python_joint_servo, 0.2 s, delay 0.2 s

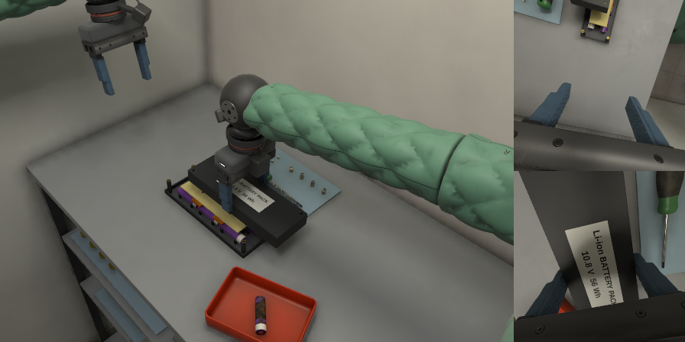R joints 72 36 -89 91 75 -80 2, 822 -147 83, 0 0 -100, 81 -59 0, 83. L joints 76 26 -76 70 87 -92 -83, 944 109 229, -12 -16 -98, -81 58 0, 74. Torso joints 843. Base. Camera 208 -236 698, 74 8 -67, 14 -99 4
right.servo_j([1.258, 0.634, -1.558, 1.595, 1.302, -1.401, 0.042])
right.gripper.move(0.083)
left.servo_j([1.335, 0.461, -1.324, 1.227, 1.519, -1.597, -1.455])
left.gripper.move(0.074)
torso.move(0.843)
base.move(0.000, 0.000, 0.000)

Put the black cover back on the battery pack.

right.servo_j([1.258, 0.544, -1.562, 1.545, 1.292, -1.405, 0.082])
right.gripper.move(0.077)
left.servo_j([1.335, 0.462, -1.323, 1.231, 1.520, -1.598, -1.453])
torso.move(0.842)
